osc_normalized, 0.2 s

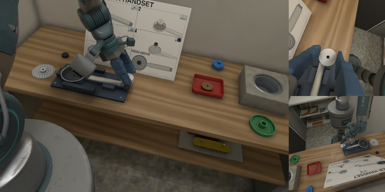R 436 -223 92, -19 -44 -88, -96 25 8, 46. Base. Camera -133 -234 642, 67 -7 -74, -1 -100 9

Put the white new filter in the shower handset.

[0.074, 0.277, -0.008, 0.000, 0.000, 0.000, 0.15, 0.000, 0.000, 0.000]
